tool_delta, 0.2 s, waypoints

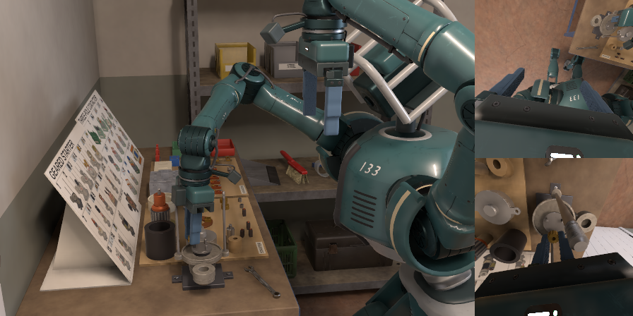R -102 519 1040, -7 100 -4, 42 -1 -91, 19. L 127 208 825, 0 100 0, -14 0 99, 110. Base. Camera 625, 0 32 95, 100 1 0

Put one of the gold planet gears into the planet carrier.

R500500503500500500493 L500500500 B500500500
